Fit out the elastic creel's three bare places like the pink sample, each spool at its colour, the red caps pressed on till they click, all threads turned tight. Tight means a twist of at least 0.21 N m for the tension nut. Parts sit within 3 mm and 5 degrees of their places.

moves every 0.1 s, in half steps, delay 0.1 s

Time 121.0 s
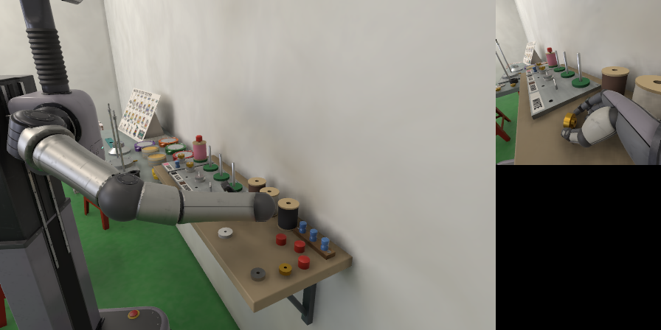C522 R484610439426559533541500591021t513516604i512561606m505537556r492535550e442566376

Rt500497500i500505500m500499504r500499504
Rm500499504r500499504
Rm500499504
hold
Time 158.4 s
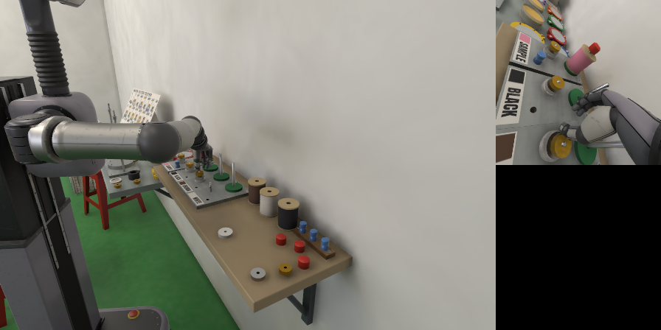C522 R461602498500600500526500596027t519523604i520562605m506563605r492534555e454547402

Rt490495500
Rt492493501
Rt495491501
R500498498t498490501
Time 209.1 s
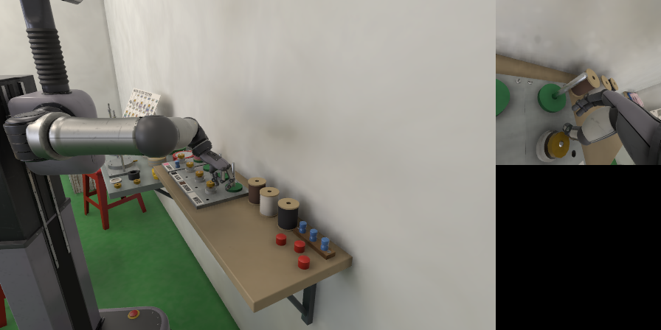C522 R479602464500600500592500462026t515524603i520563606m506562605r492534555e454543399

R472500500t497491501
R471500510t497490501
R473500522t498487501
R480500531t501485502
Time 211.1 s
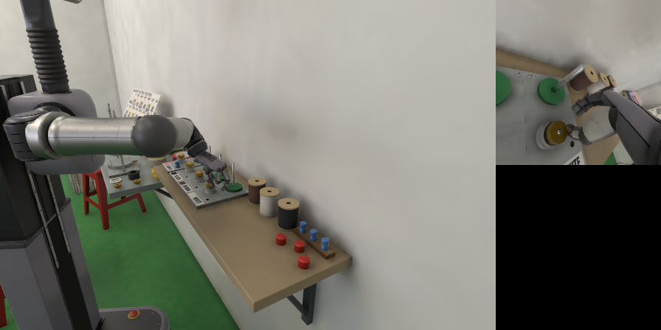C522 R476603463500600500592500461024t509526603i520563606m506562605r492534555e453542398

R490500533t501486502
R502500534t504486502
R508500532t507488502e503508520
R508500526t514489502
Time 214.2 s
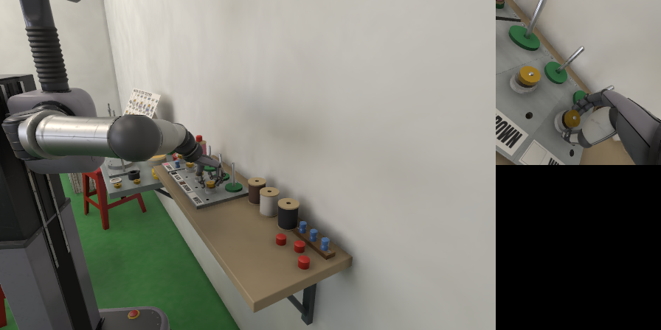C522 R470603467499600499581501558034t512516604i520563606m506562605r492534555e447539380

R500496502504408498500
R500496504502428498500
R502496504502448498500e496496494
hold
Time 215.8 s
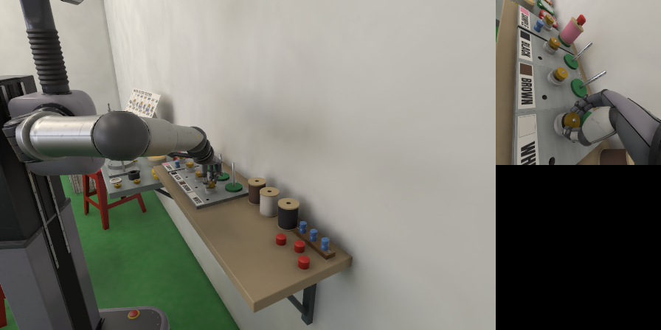C522 R471603468500600501538500592024t512520605i520556605m505557606r492534555e446536377

Rt501511497i499496499m499495498r500500499
R498500500500504500500t502523492i498490496m499490495r500500498
R498500500500524500500t503530488i498486495m500486494
R498500502498548500500t503528489r500500497
R498498502498568500500t504528489i498485495m500486494e507506510
R498498502500576498500r500500498
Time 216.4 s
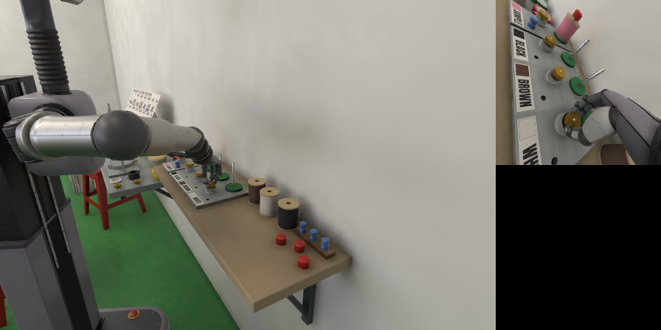C522 R471603468499600500547500588019t511524604i520555605m506556605r492534553e446536378

R500498502500580498500r500500498
R500498502500580498500t507528488r500500498
R500498502500580500500e521510543
R500498500502574500500t508528488r500500498
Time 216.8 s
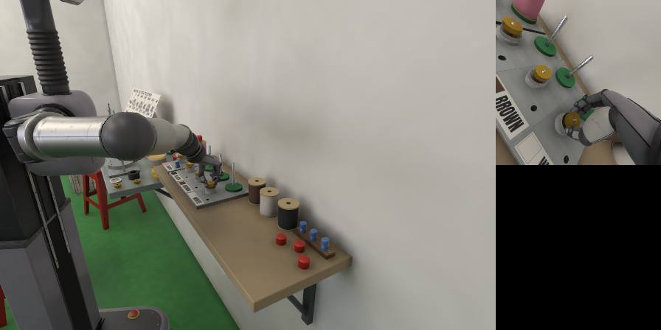C522 R471603468500600500580500561019t510524604i521554605m506556605r492534550e448538381

R500498500502554500500
hold
Rr500501499
hold
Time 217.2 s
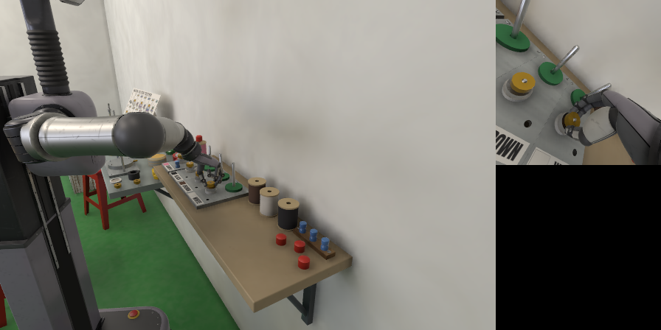C522 R471603468500600500595500531019t510524604i521554605m506556605r492534548e450539387

hold
hold
R498498502498526500500t509528488r500501499
R498498502498552500500e515506543
R498498502500572500500
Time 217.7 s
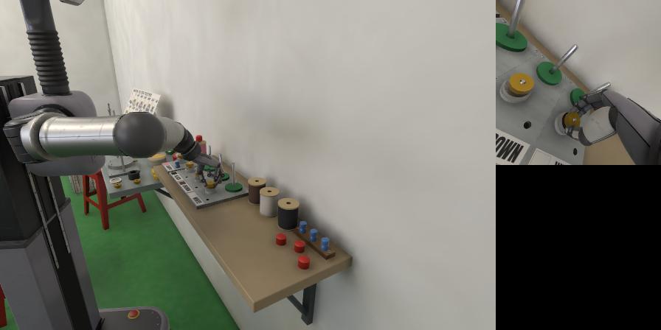C522 R471603468500600500597500524019t511524604i521555605m506556605r492535547e451539390

R498498502500578498500
R498498502500580498500e516518565
R498498502500580500500
R498500500500580500500e508494570
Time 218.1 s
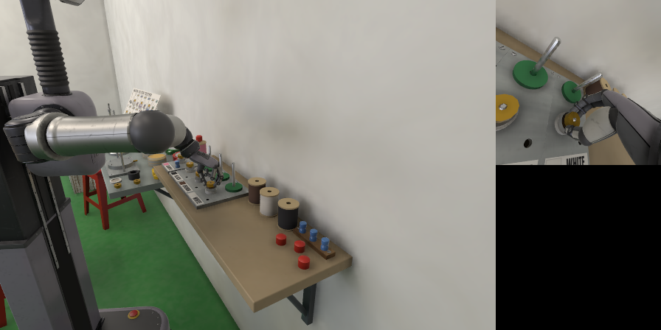C522 R471603468500600500598500482019t510524604i521554605m506556605r492536547e454541400

R498500500500576500500t511528488i497485495m498485494r499501500e504472568
R498498500498556500500
hold
Rt514528488
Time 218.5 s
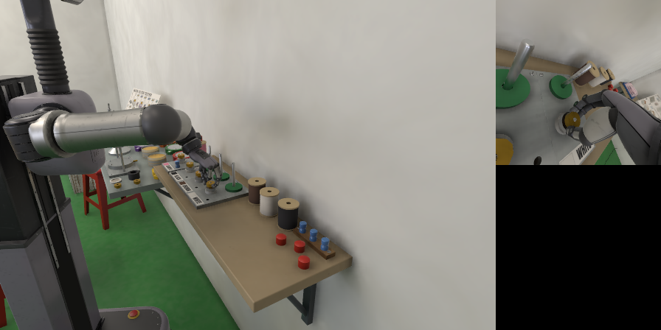C522 R471603468500600500585500447018t508524603i521554605m505556605r491536547e454538409

hold
hold
hold
hold
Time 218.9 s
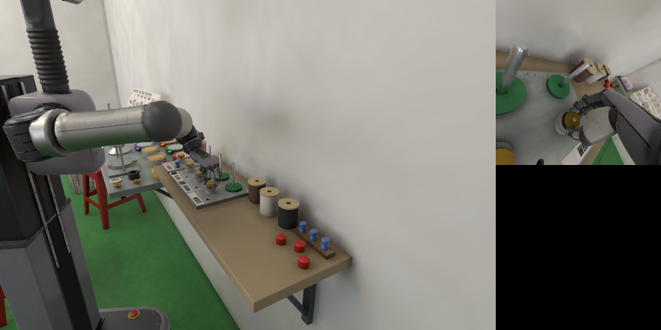C522 R471603468500600500583500445018t508524604i522554605m504555605r491537547e454538409

Rt515528487i496485494
R498498502
hold
hold
R500498502500494500500t511522493i497488496m500489496
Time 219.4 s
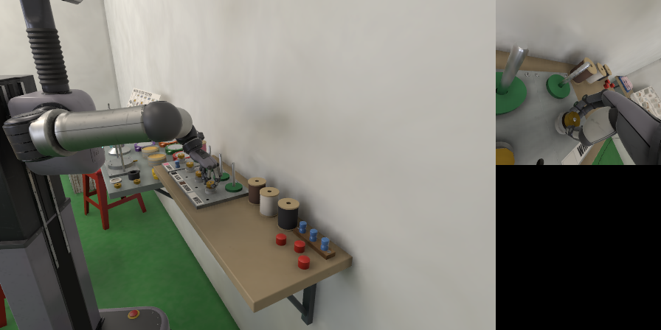C522 R471603468500600500583500445018t509524604i521554605m504555605r491537547e454538409

R500498502500484500500t505508499i499496499m500496499
R498498502500476500500t500499500i500501500m500501500
R498498502500474500500t500498500i500502500m500502500
R498500502500472500500t500497500i500503500m500503500
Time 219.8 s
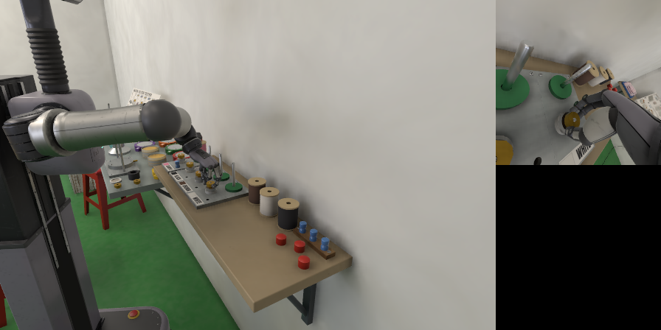C522 R471603469500600500589500454022t508522604i521556605m504557605r491537547e454537407

R498500502500468500500t501496500i500504500m500504500
R498500500500446500500t502494500i499507500m500506500r500499504
R500498500500422500500t503495500i499505500m501504500r501498505e488482439
R500498500500402500500m501502500r501498505
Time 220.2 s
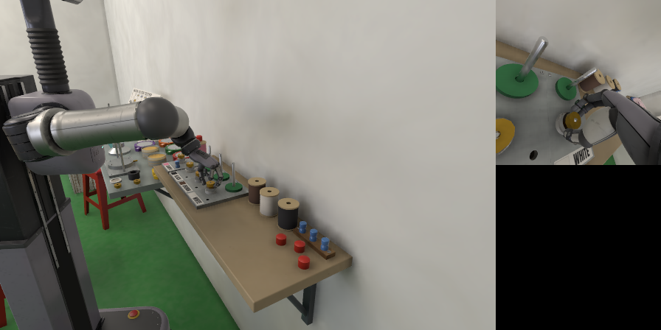C522 R471603469500600500596500473031t510518604i521561605m504562605r491536549e454535404

R498498500500392500500t502499500r501499505
R498498500502390500500r500499504e474492409
R498498500502388500500
R498498500502388500500
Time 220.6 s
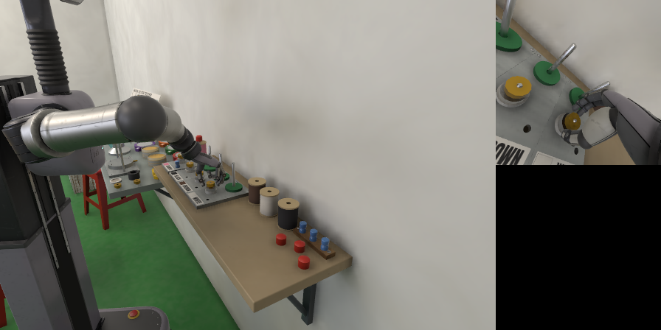C522 R471603469499600500592501539034t512516604i520563605m505563605r492534555e450532388

R496498500500390500500
R498498502500396498500e480480465
R498498502502402500500e485466489
R500496504504422498500e492466506
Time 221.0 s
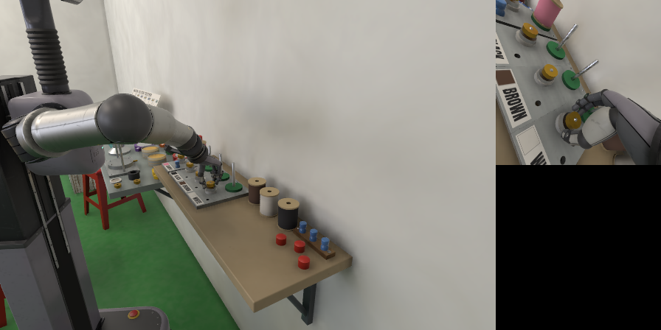C522 R470603468499600499560501580034t512516604i520563605m505563605r492534555e447530382

R504494504504452498500
R502496504
hold
hold
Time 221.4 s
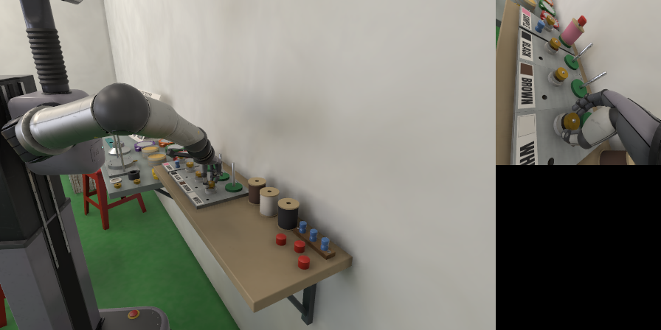C522 R471603468500600500536500593034t512516604i520563605m505563605r492534555e446525382

hold
R500500502500502500500t501503500i500496500m500496500
R500500502500506500500t501504500i500495500m500495500
Rm500495500
Rt500504500i500495500m500495500
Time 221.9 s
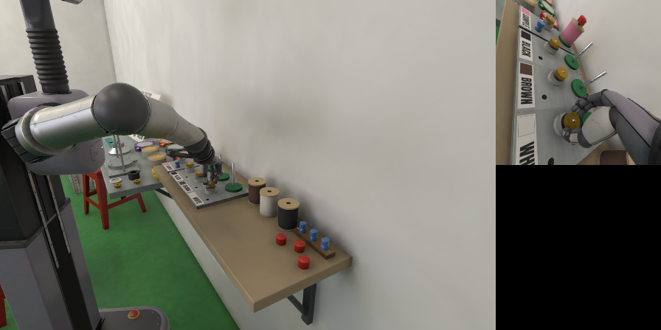C522 R471603469500600501538500593028t512518604i520559605m505559605r492534555e446525382

Rt500499500i500495500m500495500
Ri500495500m500495500
Ri500495500m500495500
R498498502500504500500t501504500i499498500m500498499
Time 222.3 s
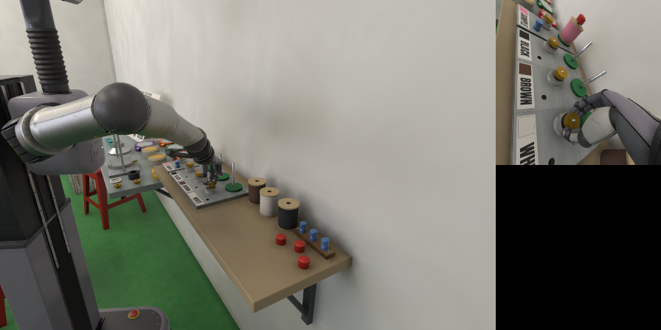C522 R471603469500600501538500592024t512518604i520554605m505554606r492534555e446525382

R498500500498524500500t501515497i498494498m500494497r500500498
R496500500498548500500t502522494i498491496m500491495
R498500500498568500500t502522493i498489496m500490495r500500497
R500498502500578498500m499488495
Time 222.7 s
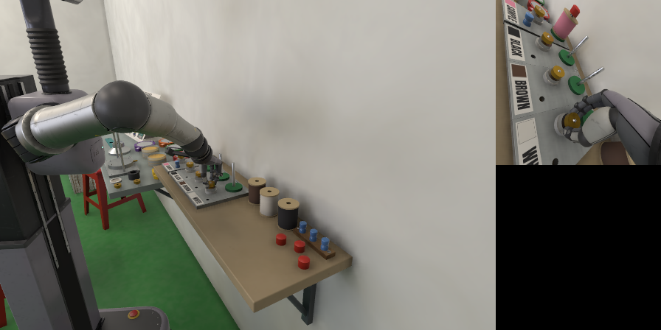C522 R471603469499600499551501586020t511521604i520553605m506554605r492534554e446525383

R502498500502580498500t504523492i498488496m499486494r500500498e513524515
R502498500502578498500t506525491i498487495m499484493r500500498
R502498498502558498500t508526490m499483492r500500498
Rt510526490i498490496r500500498
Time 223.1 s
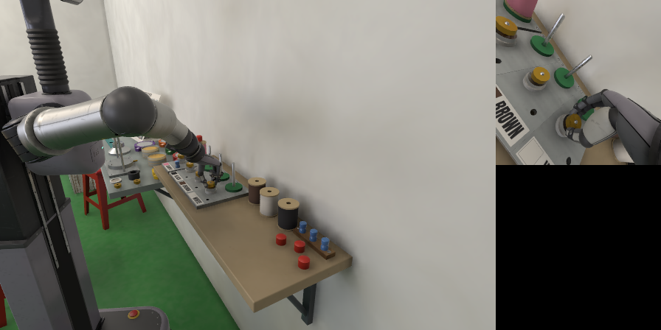C522 R470603469500600500582500557018t507522603i520550604m507555605r492534551e448528386

Rr500500498
hold
Rt513526490r500501498
hold
R504498496498510500500
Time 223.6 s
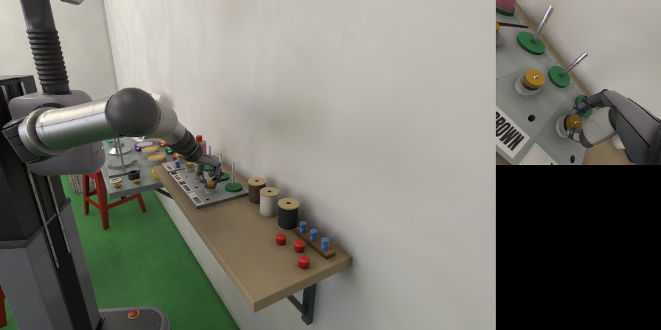C522 R470603469501600501587499549017t507522603i520549604m507555605r492534548e448528388

R504498496498522500500t514527489m497482491r500501499
R504498494500534500500
R504498494500542502500
R502498494500538502500
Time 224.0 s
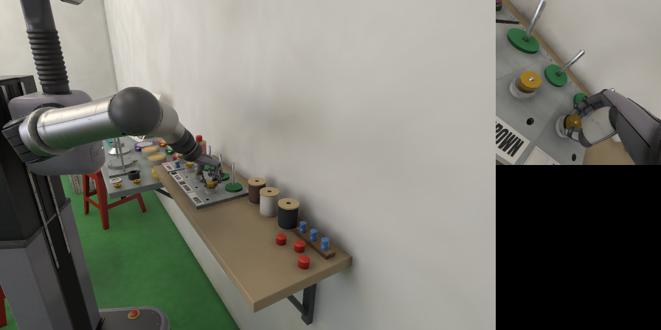C522 R471603469500600501593499537017t510523603i520551604m501554605r492535547e449528390

Ri498489495m503485493r500501500
R502498498498514500500
hold
hold
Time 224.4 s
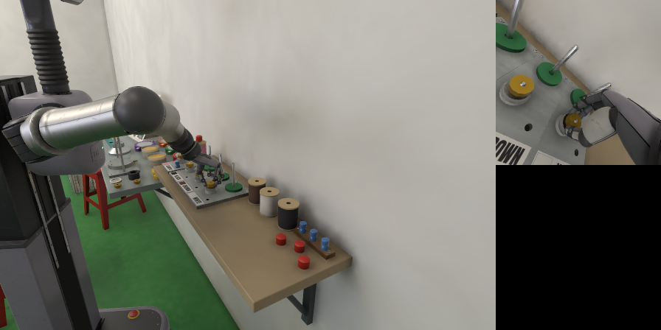C522 R471603469500600500596500528017t510523603i522550604m503555605r492536547e450528392

hold
Rt509520494i497492497m501487495
R502496498t503507498i499497499m500495498
Rt500499500i500501500m500501500
R500492498t500498500i500502500m499502500
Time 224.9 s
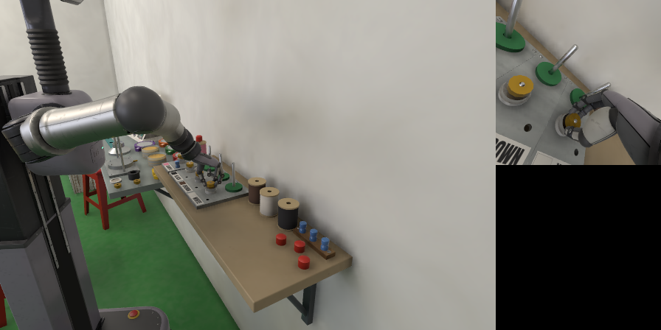C522 R471603469500600500596500527019t509521604i522551604m504555605r492536547e450528393

R502476498500502500500t501497500i500503500m500503500e496492492
R509456491500504500500t501497500i500504500m500504500e491484483
R536442470500508500500t502489500i500514500m501512500r500499504
R569438444500514500500t502482501i500522501m501519500
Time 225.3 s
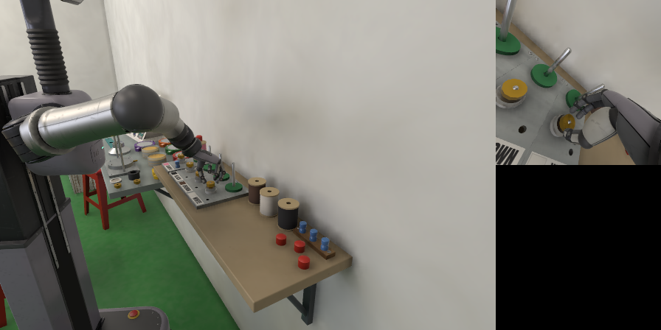C522 R473597467500600500597500525030t510517604i522557605m504561605r492536548e449526390

R601450418500520500500t502482501i499523501m501519500r500499504
R622464400500524500500i498515500r500499504
R632476392500528500500m501506500r500499504e479510449
R633480390500530500500i498502500e486516461
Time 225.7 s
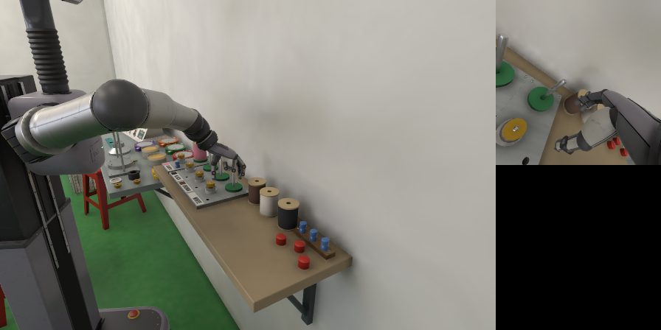C522 R491591453500600500599500513068t512499605i521580605m505579605r492534553e444524381

R633482390500530500500r500499502e492518474
R633482390500530500500e497516486
R634486392500528498500e506516502
R626492396500526498500e511518509
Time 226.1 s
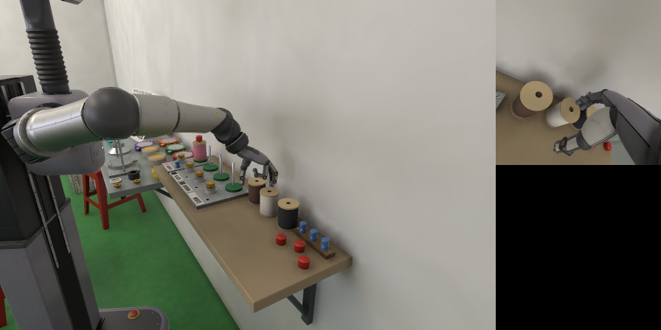C522 R513588435499600501600501496069t512499605i520580606m505580606r492534555e444527378

R601510416498518498500e515524515
R571526442498512498500e515526515
R538530470e513524511
R517520487500504498500
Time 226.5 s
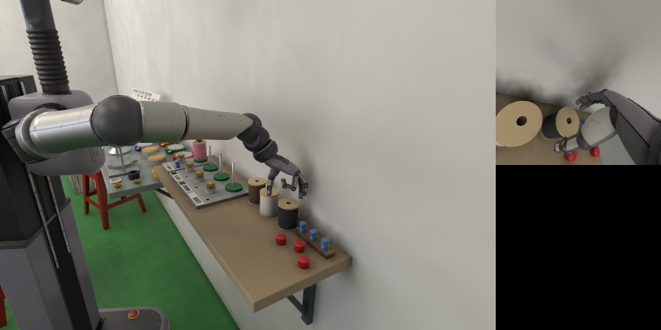C522 R527591424500600500599500488069t512499605i520580606m505580606r492534555e446531380

R504508498
hold
hold
hold
hold
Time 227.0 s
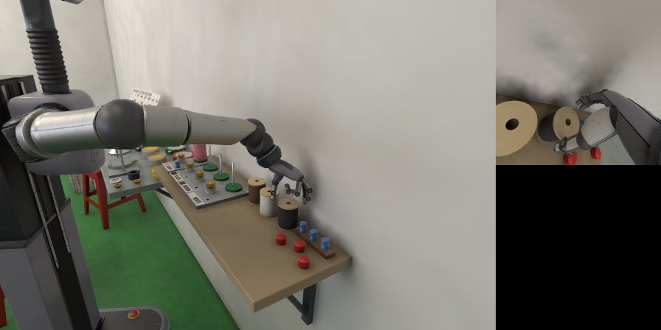C522 R528592423500600500599500487069t512499605i520580606m505580606r492534555e446532380

hold
R496498504
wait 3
R498518502t500503500i500497500m500496500
R498536502t500511500i500490500m500489500
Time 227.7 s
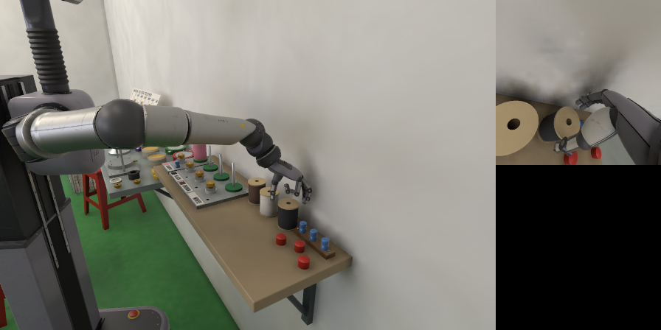C522 R528593424500600500599500487069t512499605i520580606m505580606r492534555e446532380

R498538502i500490500m500489500
R498524502t500510500i500490500m500489500
R498510502t500504500i500496500m500499500
Rt501504500i500501500m500498499
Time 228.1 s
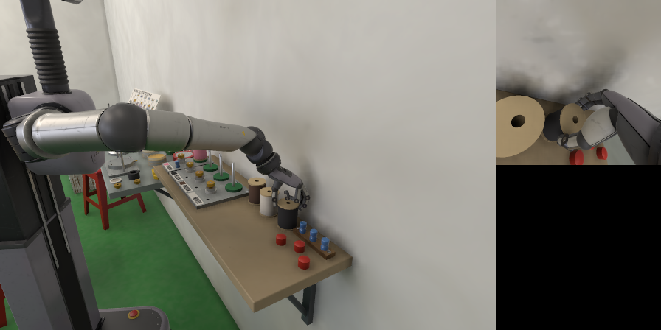C522 R528598423500600500599500487050t512507605i520570606m505570606r492534555e447534381

Rt501511499i500499499m500495498r500500498
Rt501516498i499495499m500492498
Rr500500497
Rt501517498i499490500m500488499
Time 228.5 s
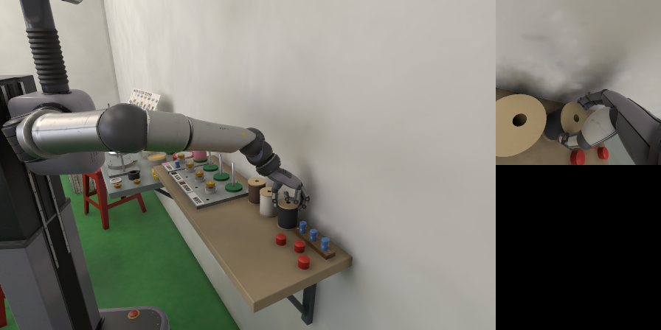C522 R528598424500600500599500487047t513510604i520570605m505570605r492534554e447534381

Rm500488498r500500498
R498498502r500500498
R498492502t500518497r500500498
R498482502
R498468502m500490498r500500498
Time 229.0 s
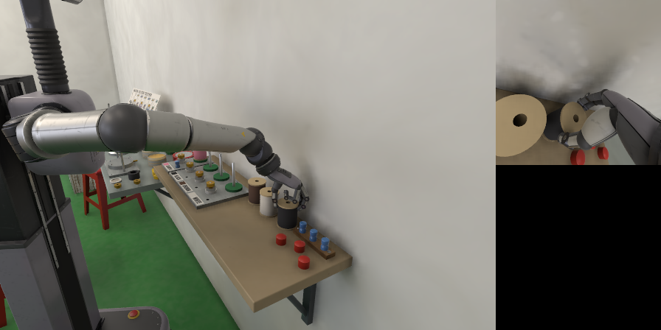C522 R528598424500600500599500487047t513509605i520569606m505568605r492534551e447534381

R498456502
R498462502
Rr500501498
hold
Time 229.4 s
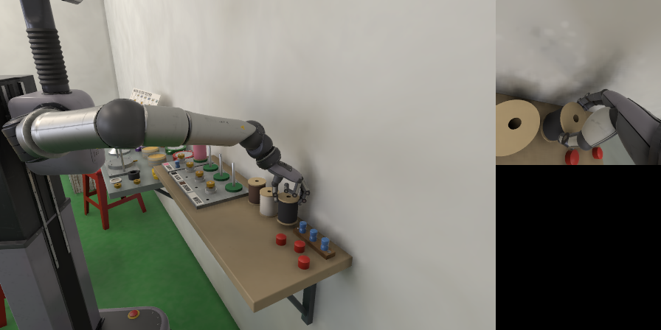C522 R528592424500600500599500487047t513509604i520569606m505568605r492534549e446531380

hold
hold
R496464504500498500500r500501499
R491432513500494500500e492478495
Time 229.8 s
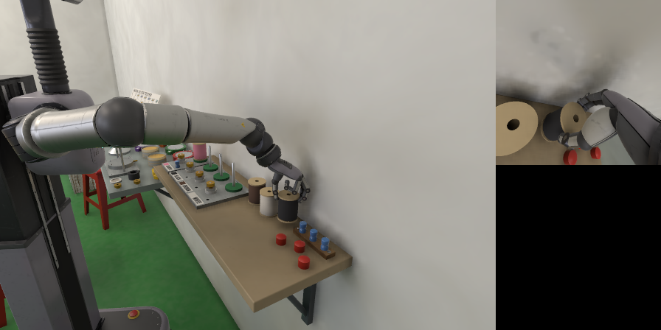C522 R528592424500600500599500487047t513509604i520569606m505568605r492535547e446531380

R474396534500486500500e486462493
R454384559500480500500e484454497
R433388588500476500500e484448505
R419408611498472500500e489452515
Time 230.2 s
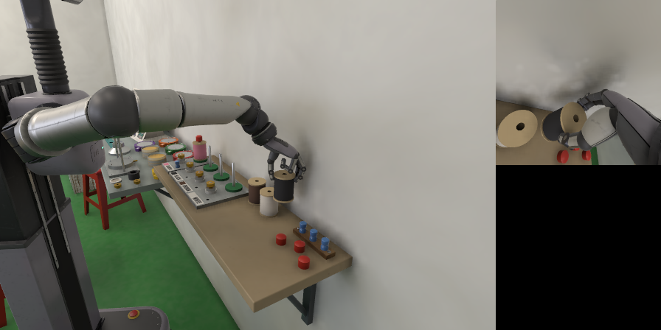C522 R522575431500600501600500496047t512509604i520569606m505568605r492535547e444524379

R408434630498468500500e495458524
R404456638498466502500e502466536
R401472642500464500500e507472542
R401482644500464500500e509476552
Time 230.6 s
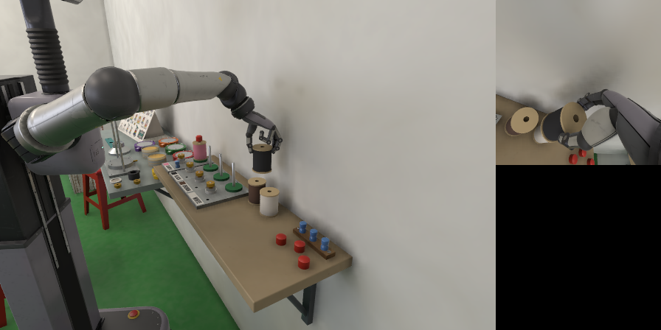C522 R509566449500600500599500512047t512509604i520569606m505568605r492535547e443519383

R401488644500462500500e512478559
R403490646500462502500e514482569
R403492646500462502500e513484577
R403494648500464502500e511486587
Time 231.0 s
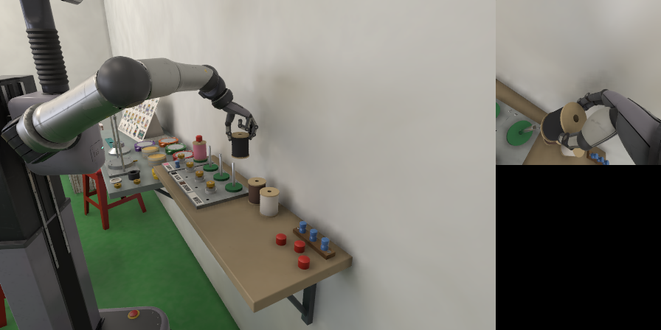C522 R492564475500600499594500535047t512509604i520569606m505568605r492535547e445514395

R405494648500466500500e508488596
R407492648502468500500e504490602
R407492648502470500500e499494610
R411498644502472500500e495498613
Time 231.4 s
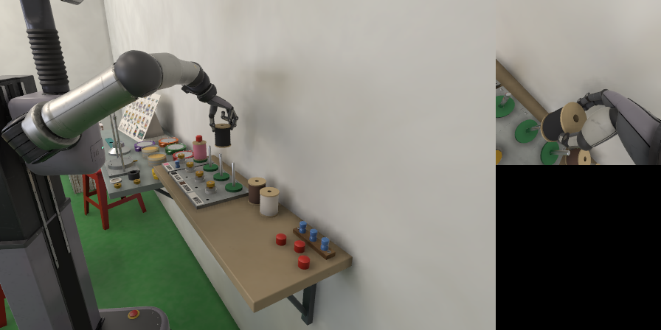C522 R478563496500600499587500550047t512509604i520569606m505568605r492535547e446513407

R425516621500478500500e494508599
R444534592500484500500
R465540552
R484532525
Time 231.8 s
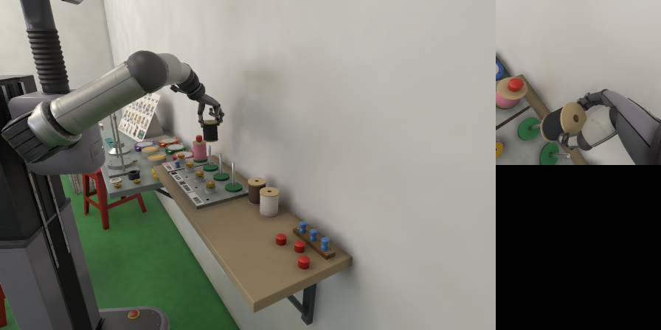C522 R466567515500600499580501560047t512509604i520569606m505568605r492535547e445514426

R494518506
R498510500
R498504500
hold
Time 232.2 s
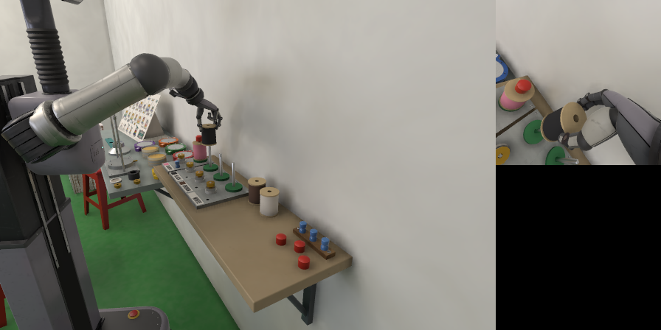C522 R465570516500600500580500560047t512509604i520569606m505568605r492535547e445515427

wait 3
R500498498
hold
hold
Rt499518498i499492499r500501500
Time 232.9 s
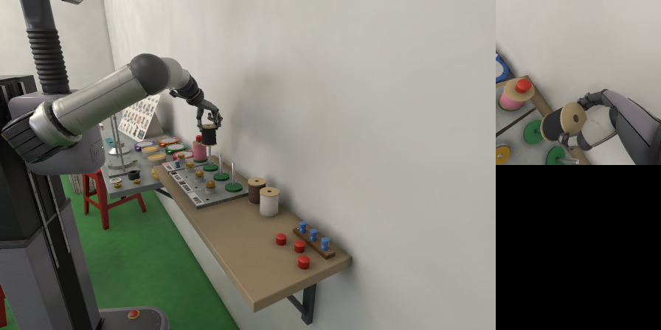C522 R465570516500600500580500560047t512509604i520569606m505568605r492535547e445515427

hold
hold
R498500500e510518495
Re522544493
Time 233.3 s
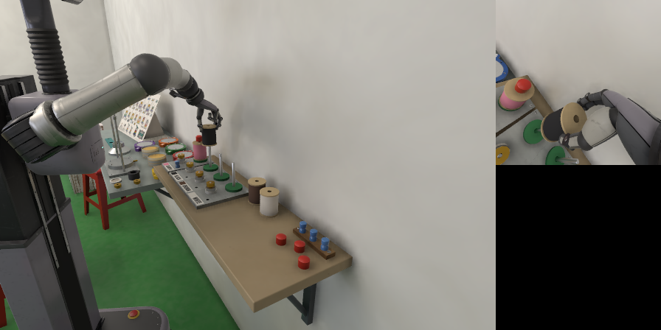C522 R465570516500600500580500560047t511509604i520568606m505568605r492536547e445515427

Rt502518497e530568492
Re532584494
Re528590498
Re522594503
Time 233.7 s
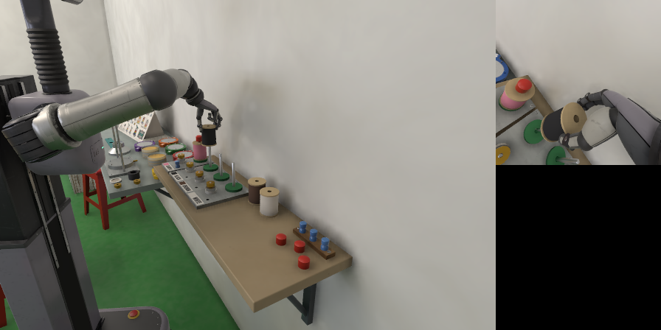C522 R465570516500600500580500561047t511509604i520568606m505568605r492536547e450527426

Re516596507
Re509576511
hold
hold
